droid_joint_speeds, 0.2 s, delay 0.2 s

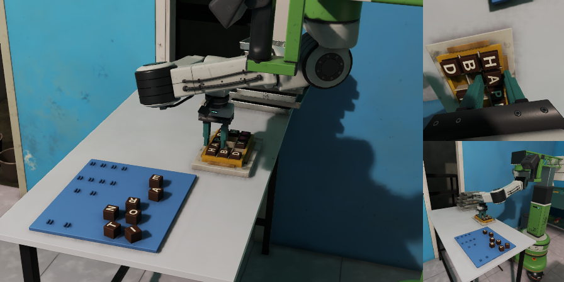R joints -22 81 106 116 -74 -80 -7, 615 -216 58, 0 0 -100, 100 -1 0, 40. Torso joints 386. Base. Camera 289 1256 811, 20 -87 -45, -97 -24 4

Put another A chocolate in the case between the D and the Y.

[-0.55, 0.16, 0.08, 0.18, -0.06, 0.12, 0.52, 0.57, 0.005, 0.000, 0.000, 0.00]
